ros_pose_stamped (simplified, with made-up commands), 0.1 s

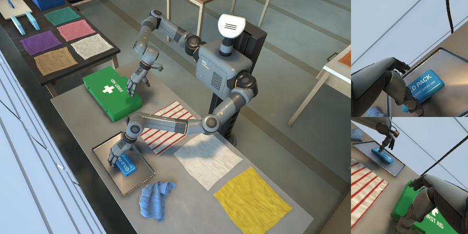R 497 -196 176, 0 0 -100, 100 2 0, 96, tips 17 -13 122, 29 106 123, 6 107 125, -18 107 121. L 778 63 84, 0 0 -100, -100 -1 0, 96, tips 17 13 122, 29 -106 123, 6 -107 125, -18 -107 121. Base. Camera 899 630 1106, -38 -47 -80, -80 61 3
right_pose: {position: {x: 0.4970, y: -0.1964, z: 0.1762}, orientation: {x: 0.700, y: 0.714, z: 0.002, w: 0.000}}
right_gripper: {position: 0.0960}
right_thumb: {thumb_x: 0.0168, thumb_y: -0.0127, thumb_z: 0.1219}
right_index: {index_x: 0.0291, index_y: 0.1060, index_z: 0.1235}
right_middle: {middle_x: 0.0056, middle_y: 0.1070, middle_z: 0.1246}
right_ring: {ring_x: -0.0180, ring_y: 0.1068, ring_z: 0.1211}
left_pose: {position: {x: 0.7783, y: 0.0629, z: 0.0842}, orientation: {x: -0.710, y: 0.704, z: 0.001, w: 0.000}}
left_gripper: {position: 0.0960}
left_thumb: {thumb_x: 0.0169, thumb_y: 0.0127, thumb_z: 0.1219}
left_index: {index_x: 0.0291, index_y: -0.1060, index_z: 0.1235}
left_middle: {middle_x: 0.0056, middle_y: -0.1069, middle_z: 0.1246}
left_ring: {ring_x: -0.0180, ring_y: -0.1070, ring_z: 0.1210}
base: {forward: 0.0000, left: 0.0000, turn_left: 0.000}

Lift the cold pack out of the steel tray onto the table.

right_pose: {position: {x: 0.4969, y: -0.1995, z: 0.1760}, orientation: {x: 0.701, y: 0.713, z: 0.002, w: 0.001}}
left_pose: {position: {x: 0.7801, y: 0.0595, z: 0.0789}, orientation: {x: -0.710, y: 0.704, z: -0.001, w: 0.000}}
